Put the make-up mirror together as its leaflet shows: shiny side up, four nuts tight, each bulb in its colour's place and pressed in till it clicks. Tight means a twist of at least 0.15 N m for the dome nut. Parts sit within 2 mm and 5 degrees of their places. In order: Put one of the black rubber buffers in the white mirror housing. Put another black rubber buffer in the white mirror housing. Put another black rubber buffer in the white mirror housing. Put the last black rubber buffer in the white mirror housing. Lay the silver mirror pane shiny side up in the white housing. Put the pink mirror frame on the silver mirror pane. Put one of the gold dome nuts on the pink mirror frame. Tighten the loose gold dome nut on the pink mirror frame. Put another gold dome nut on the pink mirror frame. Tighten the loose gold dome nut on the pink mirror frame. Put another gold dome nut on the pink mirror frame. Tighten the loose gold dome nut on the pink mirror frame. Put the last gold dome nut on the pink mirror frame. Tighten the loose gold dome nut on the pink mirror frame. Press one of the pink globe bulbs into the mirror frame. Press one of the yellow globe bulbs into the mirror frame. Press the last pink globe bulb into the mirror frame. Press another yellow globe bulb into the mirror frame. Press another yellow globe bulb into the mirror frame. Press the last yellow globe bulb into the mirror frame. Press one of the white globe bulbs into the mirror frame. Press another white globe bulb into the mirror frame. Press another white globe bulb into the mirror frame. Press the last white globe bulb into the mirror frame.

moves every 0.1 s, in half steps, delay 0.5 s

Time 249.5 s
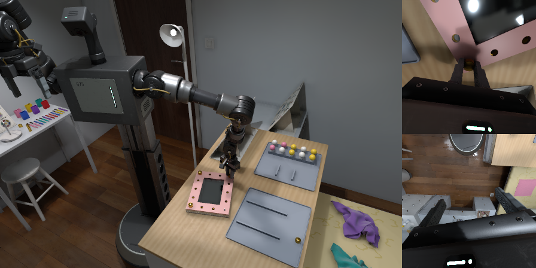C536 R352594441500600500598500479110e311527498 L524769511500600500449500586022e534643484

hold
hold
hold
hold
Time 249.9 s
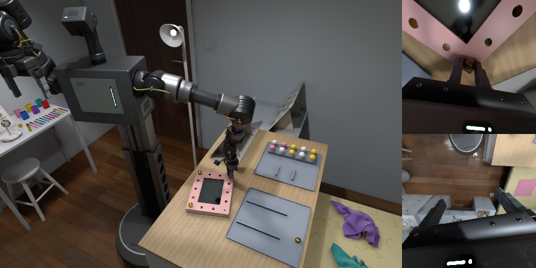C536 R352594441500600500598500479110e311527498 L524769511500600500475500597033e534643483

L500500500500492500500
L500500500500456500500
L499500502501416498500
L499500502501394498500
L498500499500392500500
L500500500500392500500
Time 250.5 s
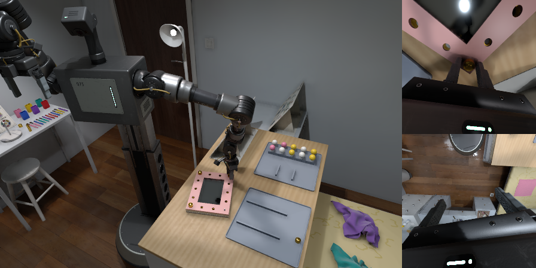C536 R352594441500600500598500479110e310527498 L524769511500600500475500597033e534643483

L500500500500392500500
L500500500500390500500
L500498500500390500500
L500498500500390500500
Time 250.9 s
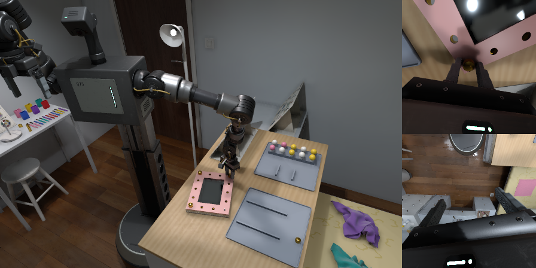C536 R352594441500600500598500479110e311527498 L524769511500600500424500566033e534643484

L500500500500392500500
L500500500500392500500
L500500500501390498500
L500500500501392498500
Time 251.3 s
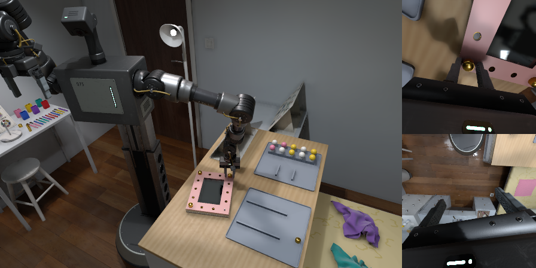C536 R352594441500600500598500479110e311527498 L524769511500600500400500493033e535642486

L500500500500392500500e499502496
L499498502500392500500
L498500499500390500500
L499500502500390500500
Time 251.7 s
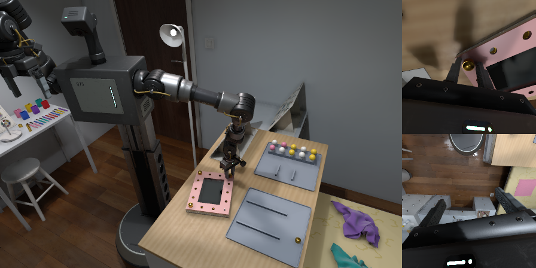C536 R352594441500600500598500479110e311527498 L524769511500600500435500424033e535642487

L500500500500392500500
L500500500500392500500
L500500500500392500500
L500500500500392500500
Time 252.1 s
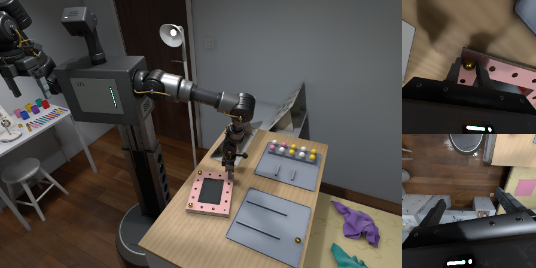C536 R352594441500600500598500479110e311527499 L524769511500600500507500400033e535642487

L500500500500392500500
L500498500500392500500
L500498500500392500500
L500500500500392500500
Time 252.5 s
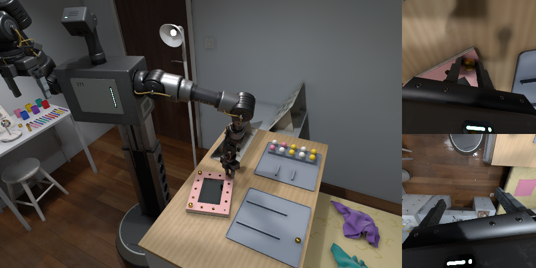C536 R352594441500600500598500479110e311527498 L524769511500600500576500435033e535642488

L498500499500392500500
L498500499500392500500
L500500500500398500500
L500500500500434500500
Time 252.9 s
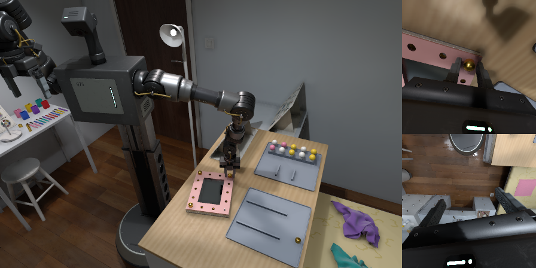C536 R352594441500600500598500479110e311527498 L524769511500600500600500507033e535641489

hold
hold
hold
L500500500500500500479
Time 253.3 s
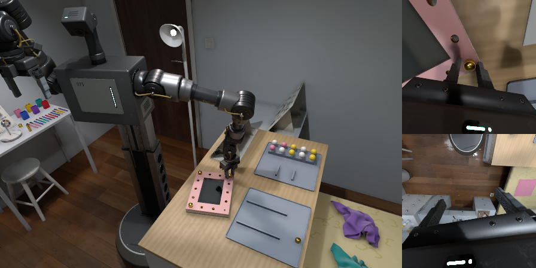C536 R352594441500600500598500479110e311527498 L524769511500600500566500575033e536641490

hold
hold
hold
hold
hold
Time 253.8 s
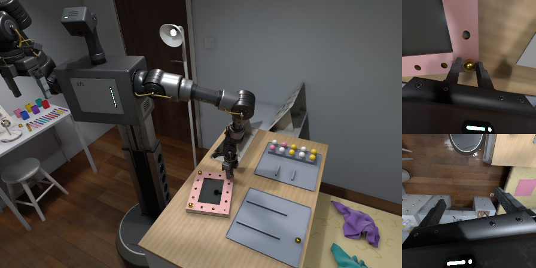C536 R352594441500600500598500479110e311527498 L524769511500600500550500587033e536641490

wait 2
L498500499500544500500e498504493
L498500499500590500500
L498500499499608502500
L498500499499612502500
L498500499500610500500
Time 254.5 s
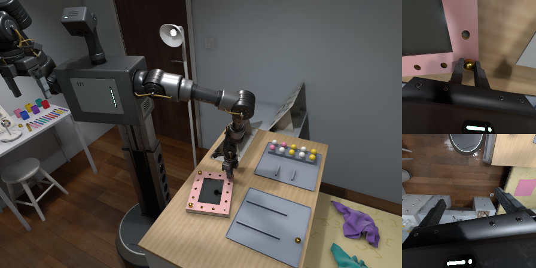C536 R352594441500600500598500479110e311527498 L524769511500600500550500587022e536641490

L498498499500610500500
L498498499500610500500
L498498499499610502500
L498498499499608502500
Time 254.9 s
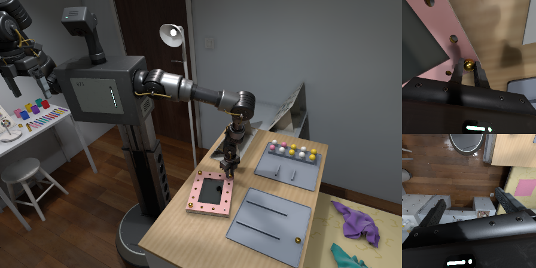C536 R352594441500600500598500479110e311527498 L524769511500600500590500543022e535641489

L498498499500610500500
L498498499500610500500e498504491
L498498499500612500500
L498498499500610500500
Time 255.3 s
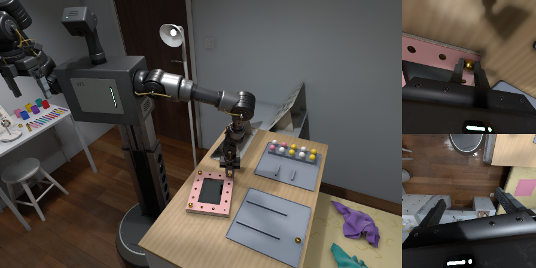C536 R353594441500600500598500479110e311527498 L524769511500600500594500465022e535641488

L498498499500610500500
L498498499500610500500
L498498499500610500500
L498498499500612500500
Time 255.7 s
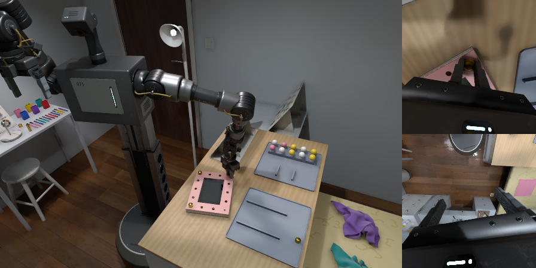C536 R353594441500600500598500479110e311527499 L524769511500600500540500408022e535642487

L498498499500612500500
L498498499500610500500
L498498499500610500500e497502489
L498498499500610500500
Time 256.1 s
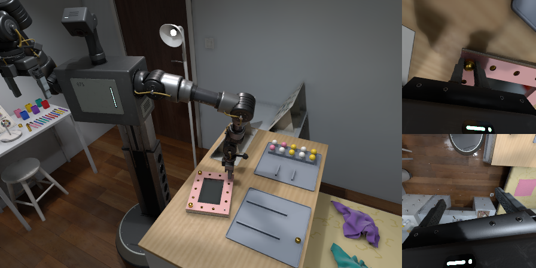C536 R352594441500600500598500479110e311527499 L524769511500600500463500407022e535642487

L498498499500610500500
L498498499500610500500
L498498499500610500500
L498498499500612500500
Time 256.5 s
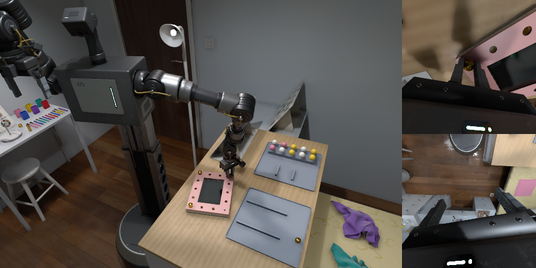C536 R353594441500600500598500479110e311527499 L524769511500600500407500463022e535642486

L498498499500610500500
L498498499500608500500
L498498499500602500500
L498498499500566500500
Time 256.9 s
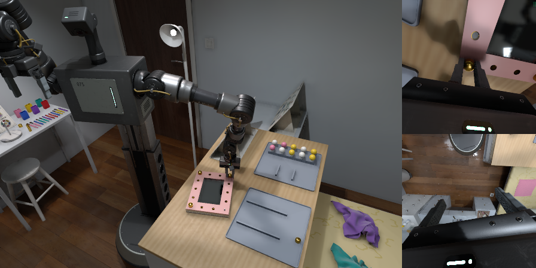C536 R353594441500600500598500479110e311527498 L524769511500600500405500531022e534643485

L498498499500526500515
L498498499500504500511
hold
hold
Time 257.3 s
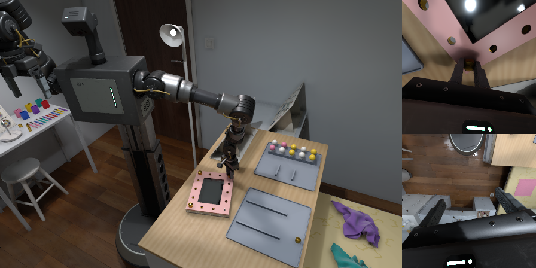C536 R353594441500600500598500479110e311527498 L524769511500600500465500594022e534643484

hold
hold
hold
hold
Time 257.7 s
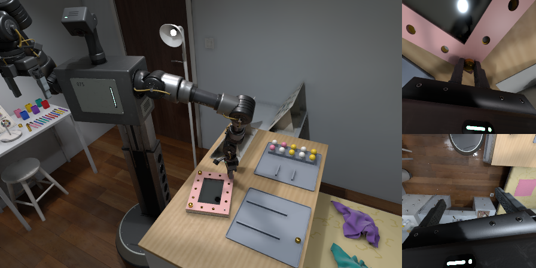C536 R352594441500600500598500479110e311527499 L524769511500600500484500599034e534643484

L500498500500456500500
L500498500500414500500
L499500502500394500500
L499500502500392500500e500500500
L500500500500390500500
L501500498500390500500
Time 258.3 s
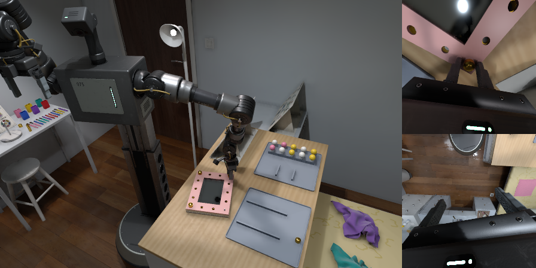C536 R352594441500600500598500479110e311527498 L524769511500600500484500599033e534643484

L502500501500394500500
L500498500500392500500
L500498500500392500500
L499500502500390500500
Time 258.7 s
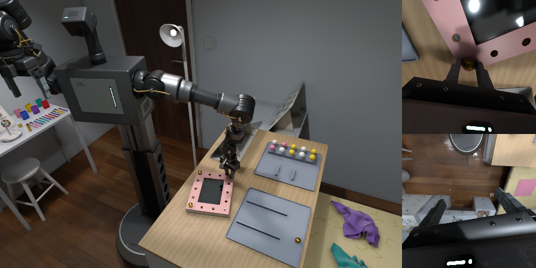C536 R352594441500600500598500479110e311527498 L524769511500600500425500566033e534643485

L500500500500392500500
L498500499500392500500
L500500500500392500500
L499500502500392500500e499502498
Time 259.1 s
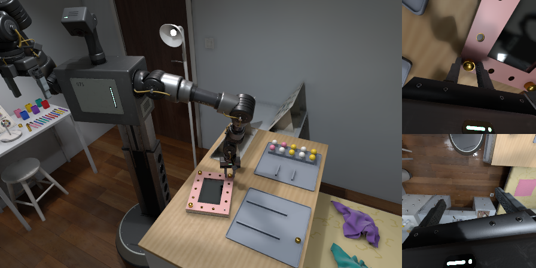C536 R352594441500600500598500479110e311527498 L524769511500600500401500484033e535642486

L499500502500390500500
L499500498500392500500
L500500500502392501500
L500498500502392501500
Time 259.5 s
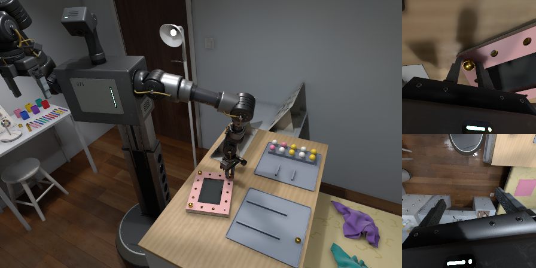C536 R352594441500600500598500479110e311527498 L524769511500600500434500425033e535642487

L499498502500392500500
L500500500500392500500
L500500500500392500500
L500500500500392500500
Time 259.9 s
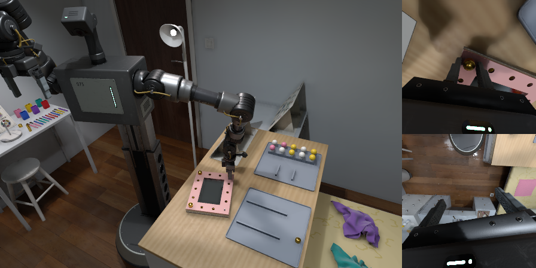C536 R352594441500600500598500479110e311527498 L524769511500600500506500400033e535642487

L500500500500390500500
L500500500500398500500
L500500500500436500500
L499498502500474500500
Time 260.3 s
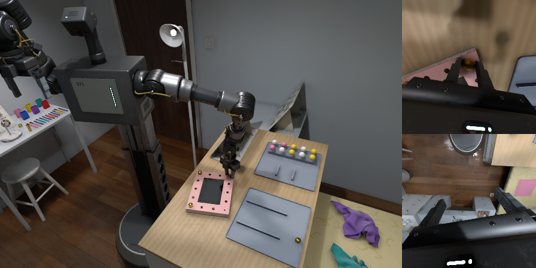C536 R352594441500600500598500479110e311527498 L524769511500600500575500434033e535641488

hold
L498500499
L498500499500502500479
hold
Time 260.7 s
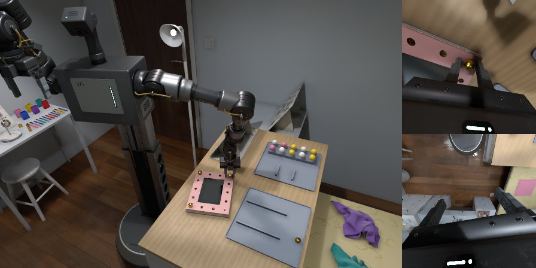C536 R352594441500600500598500479110e311527498 L524769511500600500599500511033e535641489

L500500500
hold
hold
hold
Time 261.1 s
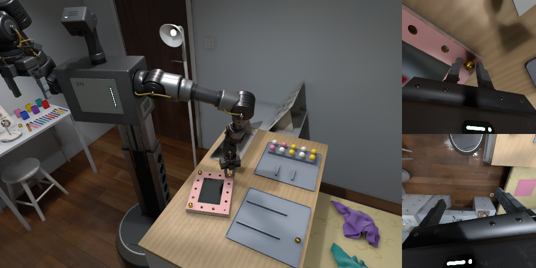C536 R352594441500600500598500479110e311527498 L524769511500600500599500516033e535641489

L498500499500546500500
L498500499500592500500e498504491
L498500499500614500500
L498500499500616500500
L498500499500616500500
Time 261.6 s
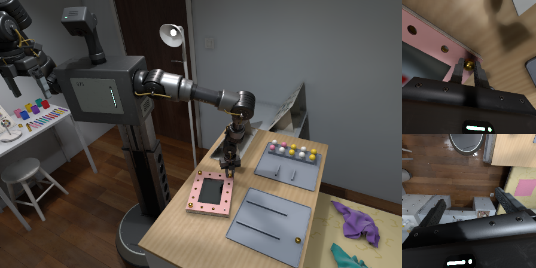C536 R352594441500600500598500479110e311527498 L524769511500600500599500516022e535641489

L498500499500616500500
L498500499500618500500
L498500499500616500500
L498500499500616500500
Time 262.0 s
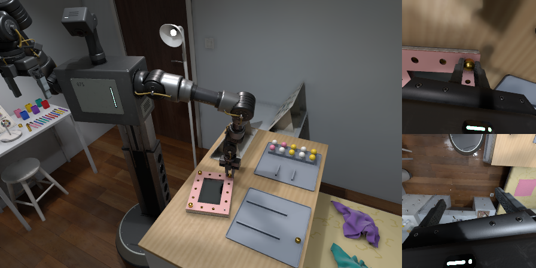C536 R352594441500600500598500479110e311527499 L524769511500600500584500446022e535641488

L498500499500616500500
L498500499500616500500
L498500499500614500500e496506491
L498500499500616500500
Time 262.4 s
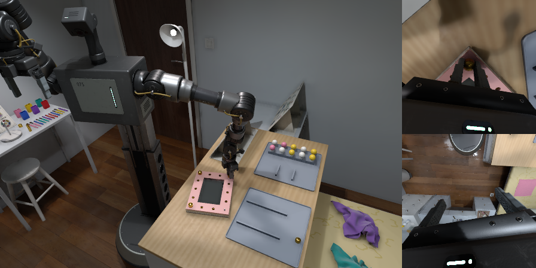C536 R352594441500600500598500479110e311527499 L524769511500600500516500401022e535642487

L498500499500614500500
L498500499500616500500
L498500499500616500500
L498500499500614500500
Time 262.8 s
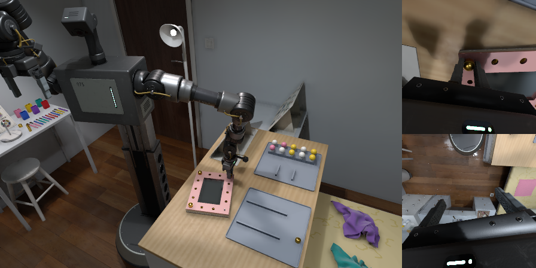C536 R352594441500600500598500479110e311527499 L524769511500600500445500416022e535642487

L498500499500616500500
L498500499500616500500
L498498499500618500500
L498498499500616500500e497504489
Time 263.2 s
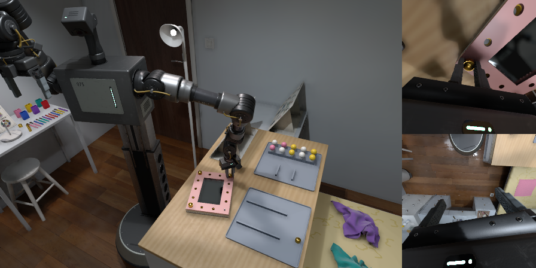C536 R352594441500600500598500479110e311527498 L524769511500600500400500494022e535642485

L498498499500606500500
L498498499500568500500
L500498500500526500514
L500498500500506500511
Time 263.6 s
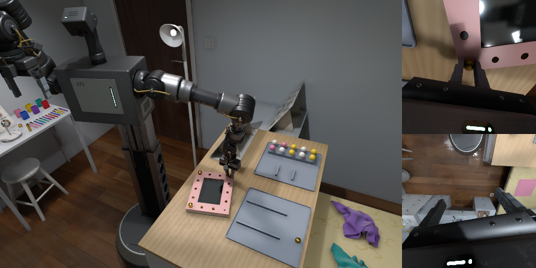C536 R352594441500600500598500479110e311527498 L524769511500600500429500571022e534643485

hold
hold
hold
hold
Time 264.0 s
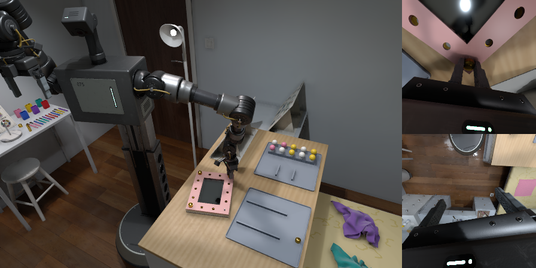C536 R353594441500600500598500479110e311527499 L524769511500600500473500596022e534643484

L499500502
hold
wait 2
L500500500500456500500
L500500500500412500500
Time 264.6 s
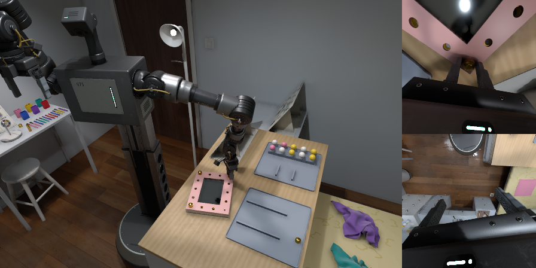C536 R352594441500600500598500479110e311527499 L524769511500600500474500596033e534643484

L500500500500392500500
L500500500500392500500
L500500500500392500500
L500498500500392500500
L500498500500392500500
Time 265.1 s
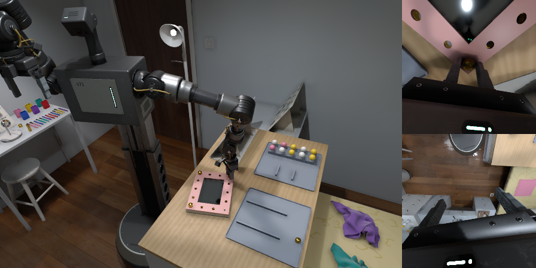C536 R352594441500600500598500479110e311527499 L524769511500600500454500589033e534643484

L500500500500392500500
L500500500500392500500
L500500500500392500500
L500500500500390500500
